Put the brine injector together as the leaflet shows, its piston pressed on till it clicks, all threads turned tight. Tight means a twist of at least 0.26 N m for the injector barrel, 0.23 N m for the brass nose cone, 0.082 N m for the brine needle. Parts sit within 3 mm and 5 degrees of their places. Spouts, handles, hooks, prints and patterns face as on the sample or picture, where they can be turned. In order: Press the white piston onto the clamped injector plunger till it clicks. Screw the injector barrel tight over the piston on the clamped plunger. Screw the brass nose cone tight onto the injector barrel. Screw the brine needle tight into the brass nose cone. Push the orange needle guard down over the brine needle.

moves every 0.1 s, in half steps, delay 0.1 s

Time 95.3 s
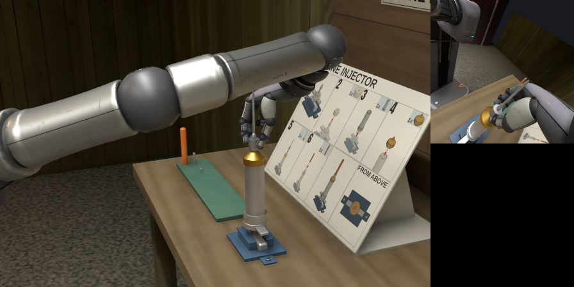C519 R514581488476596483442500581013t512524604i520551605m505549606r492534555e475550446

R499498496t501508498i499495499m500497498r500500499
Rt501512497i499493499m500496497r500500497
Rt501512497i499492498m500494497
hold
Rm499493497r500500498
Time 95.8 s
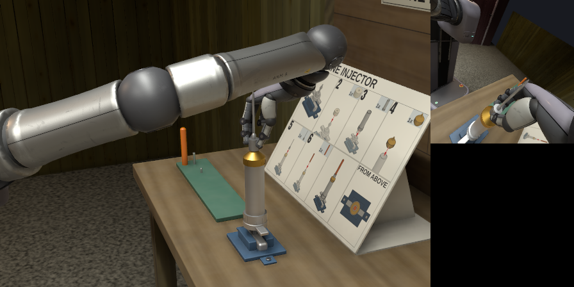C519 R514581488476596483442500581010t512527604i520550606m506550605r492534552e475550445

Rt502510497r500500498
R499498499500510500500r500500498
R500498497500526500500r500500498
R499498496499556499500
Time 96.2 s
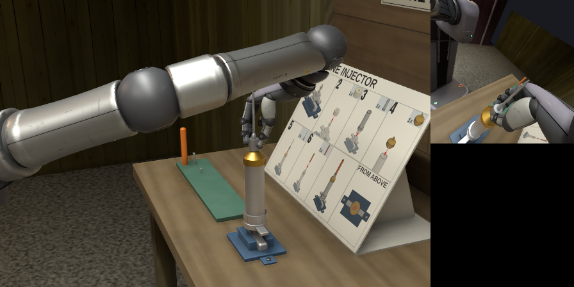C519 R514581488475596485446500584010t512527604i521550606m505550605r492534550e475550444

R499498493499590499500i498492497r500501498
R500498492499618499500e448526367
R499500490501630499500
R497500491503634500500r500501498
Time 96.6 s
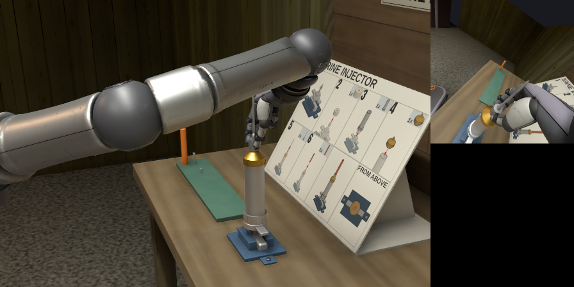C519 R514581487471596500506502600010t512528604i520551606m505550605r492535548e468553424

R496500493503634500500
R493498496503634500500
R492498497501634499500
R493498498501634499500
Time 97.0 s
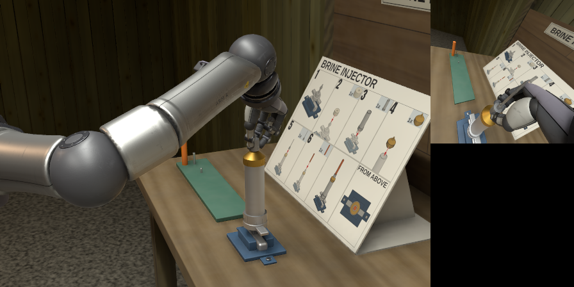C519 R514582487480596521576502565010t512528604i520551606m505550605r492536547e459564409

R492498500501636499500
R492498500503636497500e511476514
R493498501500636497500
R493498504500634497500
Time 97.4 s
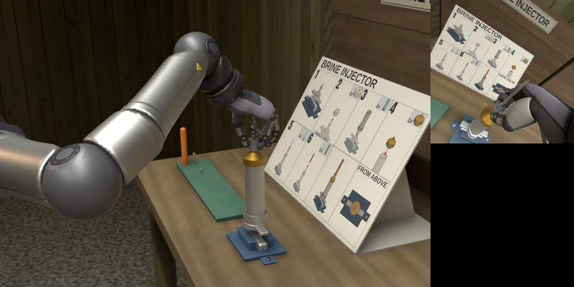C519 R514582487505596528598501478010t513527604i520550605m505549605r492536547e460561410

R493498504500634497500
R494498506500634497500i498491497m500496498
R496498507499634499500e522388622
R496500507499632499500e505384639
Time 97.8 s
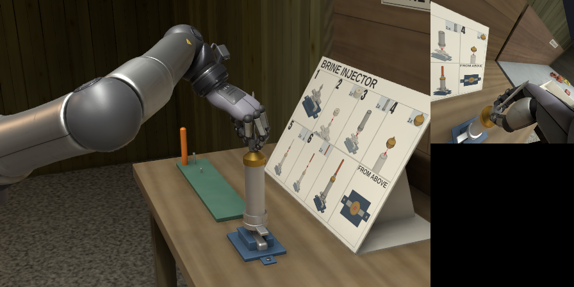C519 R513582487524596515551500414010t512526604i520549605m505548605r492536547e466543427

R496500507499634499500e489390648
R498498507500624497500e482414644
R500498506500604497500e480442627
R501498504500572497500t501505499i499496499m500498500e482466591
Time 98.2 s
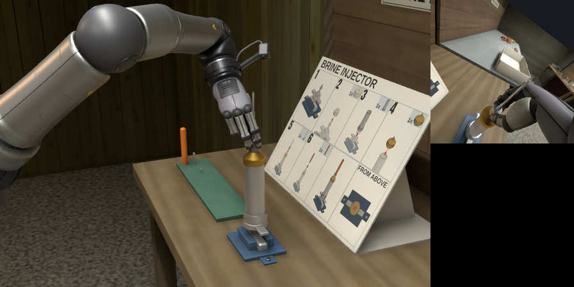C519 R513582487528596496489499401010t511526604i520549605m505548605r492536547e463526452

R500498503501536499500t501500500i500501500m500499500
R500498500501504499500t501498500i500502500m500501500e488486517
R500498500500480500500t501497500i500503500m500502499e486488491
R499498499500450500500t501496500i500504500m500504500
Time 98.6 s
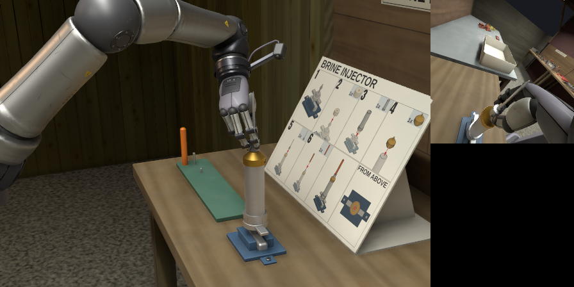C519 R513581487529596494480500402015t512523604i520552605m505550605r492536547e460523458

R499498496500414500500t501495500i500507500m500508500r500499502
R497498494500384500500t501497500m500509500r500499504e472494389
R497498494500370500500i500504500m501506500r500499504
R497498497500366500500m501502500r500499505e486558343
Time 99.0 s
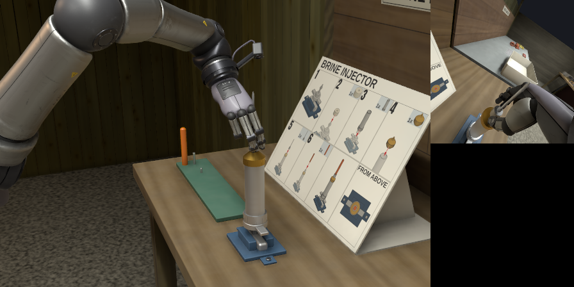C519 R514581487525596514547500411026t513520604i520558605m505559605r492535550e456522441

R500500500500366500500r500499505e506620332
R501498501500366500500e523680341
R504498502501366499500e520708373
R506498500501368499500r500500501e509690417
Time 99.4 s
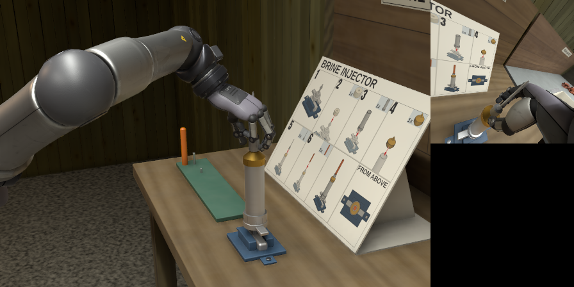C519 R513581488509596527594501465026t513520604i520558605m506559605r492534555e459548414

R506500497500368497500
R507500496500368497500
R506498497500366497500e503532494
R504498502501366499500
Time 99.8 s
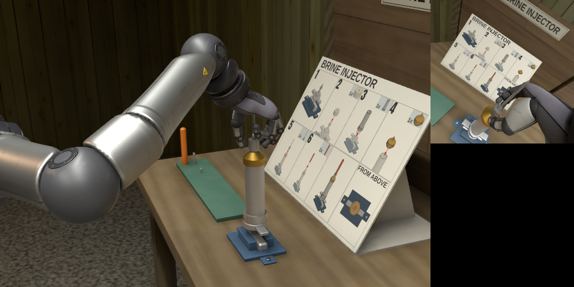C519 R514581487486596526590501543026t513520604i520558605m506559605r492534555e458566408

R504500504501366499500
R503498509501366499500
R501496510503366497500
R500496511503366497500
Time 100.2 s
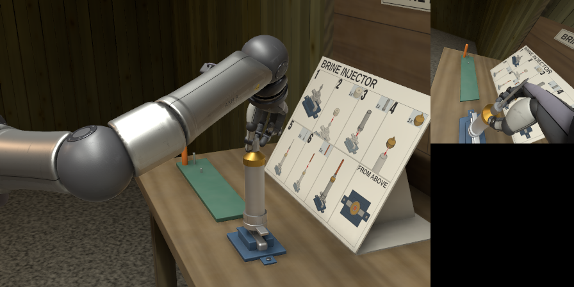C519 R514582487472596507531502595026t513520604i520558605m506559605r492534555e465557417

R498496510503366500500
R498496510503376500500t500504500i500495500m500496500
R497498508503396500500
R497498506503426500500i500495500m500496500
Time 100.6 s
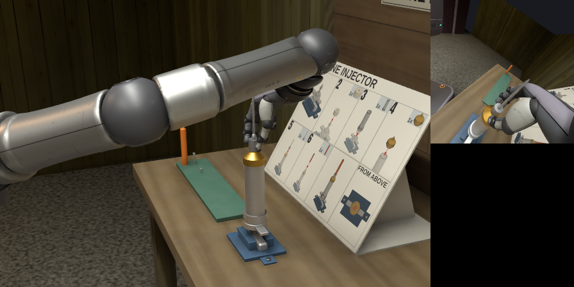C519 R514582488474596486452500588019t513523604i520554605m506555605r492534555e474550439

R496498501500460500500t500503500i500494500m500496500
Rt500503500i500494500m500496500
Rt500503500i500496499m500496500
Rt500503500i500500499m500495500
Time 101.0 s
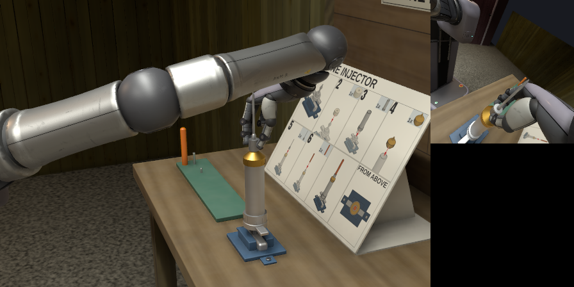C519 R514581488476596483442500581013t513525604i520551606m506551605r492534555e475550445

Rt500499500m500498500
R499498499500510500500t500503499i499495499
R499498499500526500500t501508498i499492498m499497498r500500498
R499498496500556500500t500505499i499494499m499498499
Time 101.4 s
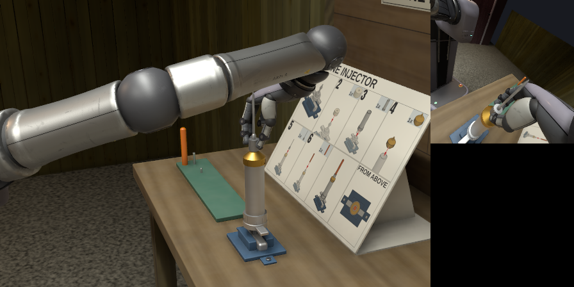C519 R514581488475596484447500585012t513526604i520551605m505551605r492534555e475550443

R500498494499590499500t501505499m500497499r500500497
R500498492499616499500t501506498i499494498m500497498e448526367
R497500491501630499500t502507498i498493498m500496498r500500498
R497498494504618499500t502508498i498492498m500495498r500500498
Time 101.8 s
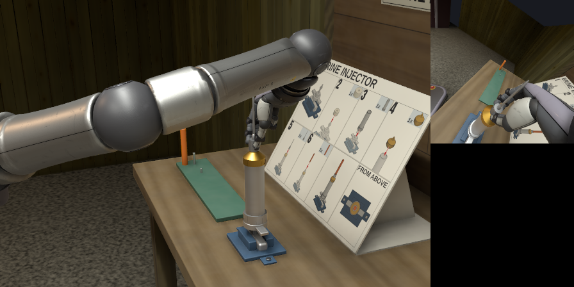C519 R514582487471596500506502600011t512528604i521551606m505551605r492534552e468553423

R497498497504590499500t502508498i498491497m500494498r500500498
R497498500503564500500t502509498i498490497r500500498
R497498500500550500500t502509497r500500498
R497498500500546500500r500501498
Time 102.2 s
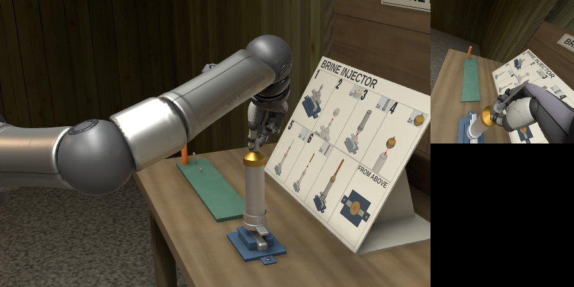C519 R514582487475596515550500586010t512527604i520550606m506550605r492534549e462560412

R497498497500544500500t502506498i499493498m500497499
R497498497500560500500t502507498r500501499
R494500497500588500500t502506499r500501499
R492498497500614500500t501508498m499497498
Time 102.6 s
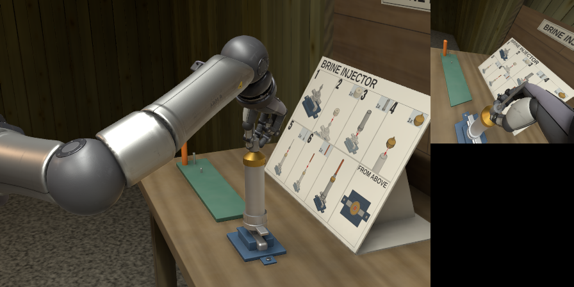C519 R514582487481596522578501562011t513527604i521550606m506550605r492535548e459565408

R493498498500628500500t501509497i498492497m499496498
R492498500501634499500t502510497i498491497m499495498r500501499
R493498501500634497500e524440537
R493498501500634497500
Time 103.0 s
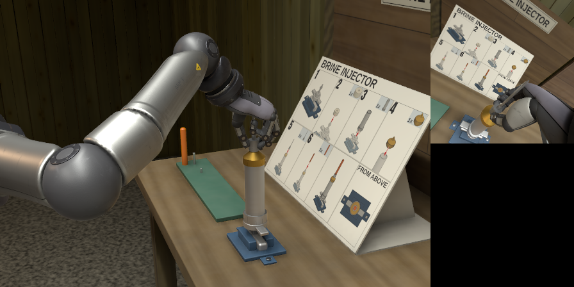C519 R514582487503596528599501489010t513527604i521550606m505550605r492536547e460561410

R494498506501634499500m500497499
R494498506501634499500
R496500507500634500500e524386624
R496500507499634499500e506382637
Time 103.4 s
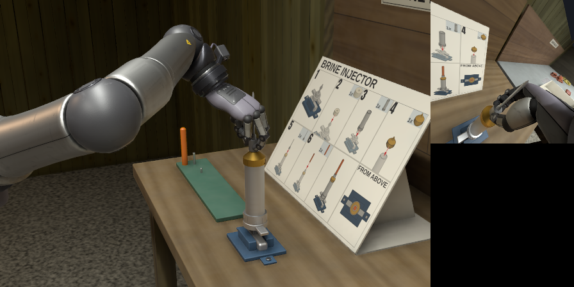C519 R513582487522596518560501420010t512526604i521549606m505549605r492536547e465543427

R497500506499634499500e490388650
R498498507499624499500e481414645
R500498506499604499500e480442627
R501498504500572497500t501506499i499496499m500499500e482466591
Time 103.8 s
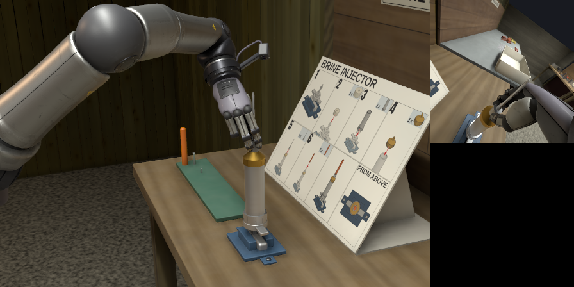C519 R513582488528596494483499402010t512526604i521549606m505549605r492536547e463527452

Rt501500500i500501500m500499500
R500498500501504499500t501498500i500502500m500501500e487486515
R499500499501480501500t501497500i500503500m500503500
R499500499500448500500t501497500i500504500m500504500
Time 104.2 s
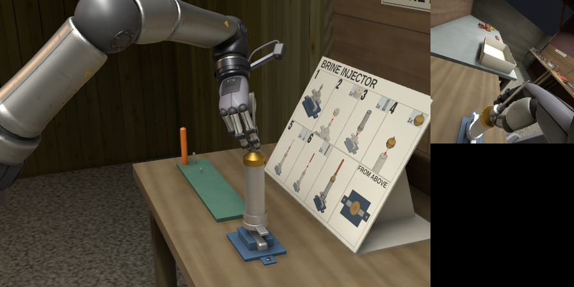C519 R513582487528596494480500402015t512523604i521552606m505551605r492536547e460523458

R499498496500412500500t501494500i500509500m500507500r500499502e475486424
R497498494500384500500t500496500i500507499m500506500r500499504
R497496494500370500500t500498500r500499504e471514365
R497498497500366500500i499501500r500499505e486556345
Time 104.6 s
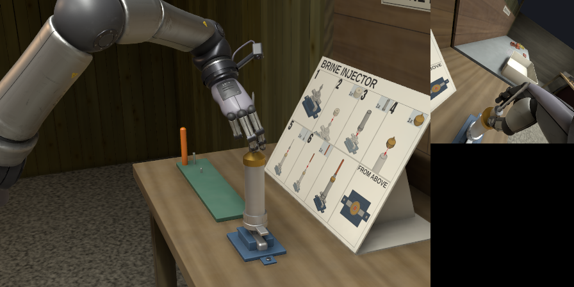C519 R514582487527596511537500407026t512519604i521559605m505558605r492535550e456522441

R499498501500366500500r500499504e509620332
R501500501500366500500r500499504e523682341
R504498502501368499500e519708372
R507498499501368499500e508692415
